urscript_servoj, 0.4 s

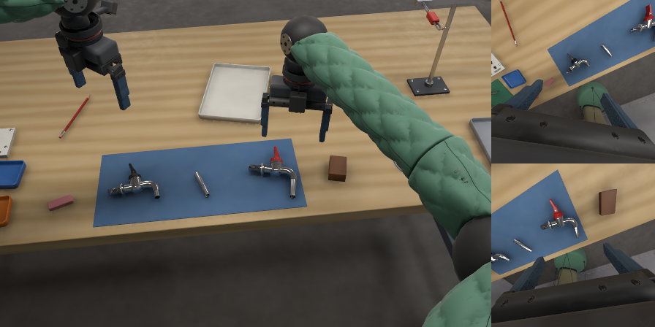R joints 95 5 -90 68 101 -98 36, 841 179 168, -16 -5 -99, 47 -88 -4, 110. L joints -14 119 20 115 116 -81 32, 622 483 294, 0 0 -100, 0 -100 0, 110. Torso joints 624. Camera 184 -169 891, 54 39 -74, 57 -82 -2
servoj([1.6561, 0.0797, -1.5689, 1.1918, 1.7686, -1.7154, 0.6347]) # right
rq_move(0) # right
servoj([-0.2488, 2.0756, 0.3424, 2.0105, 2.0328, -1.4139, 0.5545]) # left
rq_move(0) # left
set_torso([0.624])

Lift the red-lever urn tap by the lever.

servoj([1.5994, -0.0896, -1.5772, 0.9255, 1.7233, -1.7217, 0.4216]) # right
servoj([-0.2485, 2.0777, 0.3441, 2.0120, 2.0344, -1.4134, 0.5570]) # left
